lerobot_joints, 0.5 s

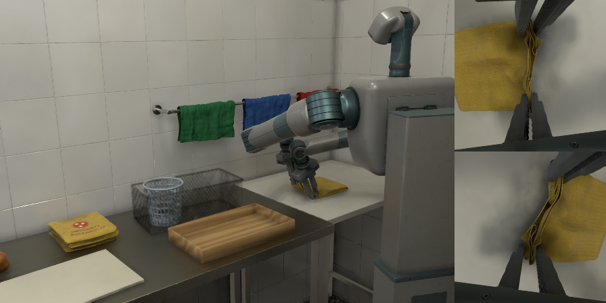R joints 68 -5 -97 71 54 -99 55, 607 53 21, 21 -38 -90, 38 -82 44, 23. L joints 66 21 -75 67 74 -74 -113, 735 99 50, 7 -23 -97, -41 88 -24, 6. Torso joints 883. Base. Camera -1235 810 710, 95 -18 -24, -20 -98 -2
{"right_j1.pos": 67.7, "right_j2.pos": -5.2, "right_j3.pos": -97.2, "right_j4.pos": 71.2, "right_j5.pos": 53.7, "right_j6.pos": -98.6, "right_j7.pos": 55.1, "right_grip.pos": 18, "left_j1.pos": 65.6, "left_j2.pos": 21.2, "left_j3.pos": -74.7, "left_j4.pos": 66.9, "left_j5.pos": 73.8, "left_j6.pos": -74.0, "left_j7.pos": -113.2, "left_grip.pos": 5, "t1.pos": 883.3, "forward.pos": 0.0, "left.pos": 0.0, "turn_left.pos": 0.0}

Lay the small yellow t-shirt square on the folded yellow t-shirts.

{"right_j1.pos": 67.3, "right_j2.pos": -2.4, "right_j3.pos": -95.4, "right_j4.pos": 73.0, "right_j5.pos": 54.7, "right_j6.pos": -96.0, "right_j7.pos": 53.8, "right_grip.pos": 10, "left_j1.pos": 65.6, "left_j2.pos": 21.3, "left_j3.pos": -74.7, "left_j4.pos": 67.1, "left_j5.pos": 73.8, "left_j6.pos": -74.0, "left_j7.pos": -113.2, "left_grip.pos": 4, "t1.pos": 883.2, "forward.pos": 0.0, "left.pos": 0.0, "turn_left.pos": 0.0}
